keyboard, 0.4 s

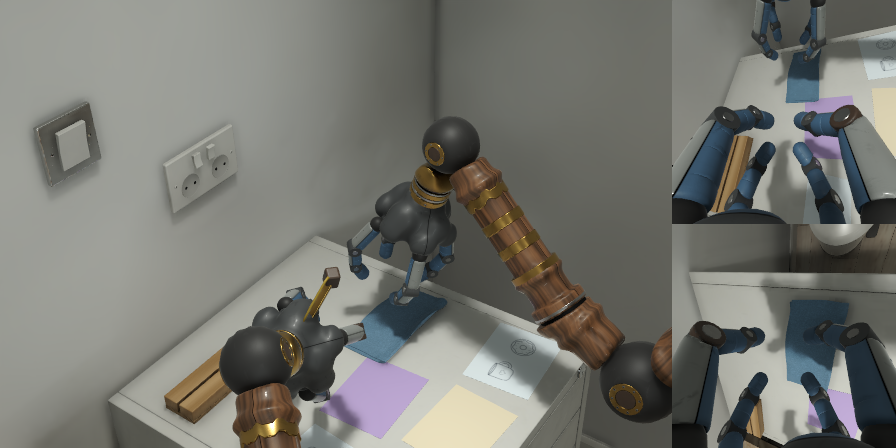R 46 932 1200, -30 94 18, 12 23 -97, 74, tips 0 -47 179, 47 0 179, 0 47 179, -47 0 179. L -71 885 986, 19 60 78, 96 -28 -2, 42, tips 0 31 179, 31 0 179, 0 -31 179, -31 0 179. Camera 1775, -3 57 82, 100 5 0

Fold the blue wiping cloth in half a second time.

R> a2 w1 l1 x1 L> a3 r1 s3 x1
